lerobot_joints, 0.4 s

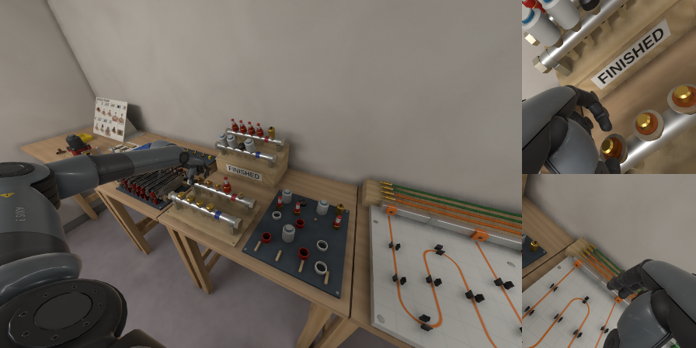R joints 74 138 -42 134 121 -68 27, 401 -365 403, -1 0 -100, 100 0 -1, 96, tips 17 -13 122, 29 106 123, 6 107 125, -18 107 121. L joints 53 91 -68 85 98 -36 2, 615 530 91, -1 0 -100, -100 7 1, 19, tips 17 -23 108, 26 -72 109, 6 -45 70, -13 -41 61. Torso joints 667. Base. Head 22 36. Camera 132 33 578, 75 30 -58, 37 -93 0
{"right_j1.pos": 74.5, "right_j2.pos": 138.4, "right_j3.pos": -42.3, "right_j4.pos": 133.9, "right_j5.pos": 121.1, "right_j6.pos": -67.9, "right_j7.pos": 26.8, "right_grip.pos": 100, "right_thumb_x.pos": 16.9, "right_thumb_y.pos": -12.7, "right_thumb_z.pos": 121.9, "right_index_x.pos": 29.1, "right_index_y.pos": 106.0, "right_index_z.pos": 123.5, "right_middle_x.pos": 5.6, "right_middle_y.pos": 107.0, "right_middle_z.pos": 124.6, "right_ring_x.pos": -18.0, "right_ring_y.pos": 106.8, "right_ring_z.pos": 121.1, "left_j1.pos": 52.6, "left_j2.pos": 90.8, "left_j3.pos": -68.2, "left_j4.pos": 84.8, "left_j5.pos": 98.0, "left_j6.pos": -35.9, "left_j7.pos": 1.9, "left_grip.pos": 20, "left_thumb_x.pos": 17.5, "left_thumb_y.pos": -22.8, "left_thumb_z.pos": 108.1, "left_index_x.pos": 26.2, "left_index_y.pos": -72.0, "left_index_z.pos": 109.4, "left_middle_x.pos": 5.6, "left_middle_y.pos": -44.8, "left_middle_z.pos": 69.7, "left_ring_x.pos": -13.3, "left_ring_y.pos": -41.3, "left_ring_z.pos": 61.2, "t1.pos": 667.0, "forward.pos": 0.0, "left.pos": 0.0, "turn_left.pos": 0.0, "pan.pos": 22.0, "tilt.pos": 35.6}

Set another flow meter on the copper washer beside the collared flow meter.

{"right_j1.pos": 74.5, "right_j2.pos": 138.4, "right_j3.pos": -42.4, "right_j4.pos": 133.9, "right_j5.pos": 121.1, "right_j6.pos": -67.9, "right_j7.pos": 26.7, "right_grip.pos": 100, "right_thumb_x.pos": 16.8, "right_thumb_y.pos": -12.7, "right_thumb_z.pos": 121.9, "right_index_x.pos": 29.1, "right_index_y.pos": 105.9, "right_index_z.pos": 123.5, "right_middle_x.pos": 5.6, "right_middle_y.pos": 107.0, "right_middle_z.pos": 124.6, "right_ring_x.pos": -18.0, "right_ring_y.pos": 106.8, "right_ring_z.pos": 121.1, "left_j1.pos": 54.9, "left_j2.pos": 93.4, "left_j3.pos": -65.8, "left_j4.pos": 86.2, "left_j5.pos": 99.1, "left_j6.pos": -40.6, "left_j7.pos": 1.9, "left_grip.pos": 18, "left_thumb_x.pos": 17.4, "left_thumb_y.pos": -23.1, "left_thumb_z.pos": 108.0, "left_index_x.pos": 26.1, "left_index_y.pos": -70.4, "left_index_z.pos": 109.4, "left_middle_x.pos": 5.6, "left_middle_y.pos": -44.1, "left_middle_z.pos": 74.2, "left_ring_x.pos": -13.4, "left_ring_y.pos": -40.5, "left_ring_z.pos": 65.4, "t1.pos": 667.1, "forward.pos": 0.0, "left.pos": 0.0, "turn_left.pos": 0.0, "pan.pos": 22.0, "tilt.pos": 35.6}
